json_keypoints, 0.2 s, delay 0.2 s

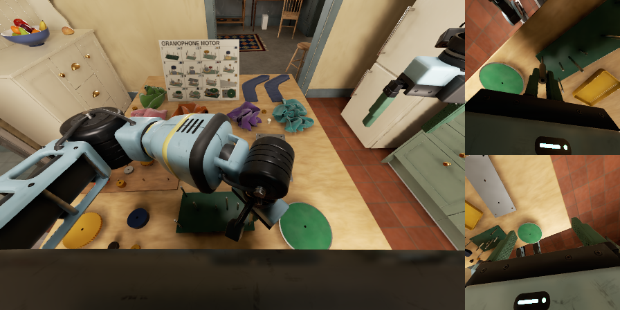R 440 -362 309, -1 -1 -100, -17 -99 1, 110. L 304 -51 132, 0 0 -100, 74 67 0, 15. Base. Head 0 52. Camera 177 0 532, 62 0 -79, 0 -100 0
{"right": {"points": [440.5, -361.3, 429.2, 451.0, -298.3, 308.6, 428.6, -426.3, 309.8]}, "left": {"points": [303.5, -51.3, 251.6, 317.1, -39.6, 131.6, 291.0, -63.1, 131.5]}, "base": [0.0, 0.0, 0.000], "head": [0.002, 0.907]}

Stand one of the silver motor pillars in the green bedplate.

{"right": {"points": [440.6, -361.2, 429.1, 451.0, -298.2, 308.5, 428.6, -426.2, 309.8]}, "left": {"points": [304.0, -51.3, 208.2, 315.6, -41.5, 88.2, 293.6, -61.3, 88.2]}, "base": [-0.1, -0.1, 0.000]}
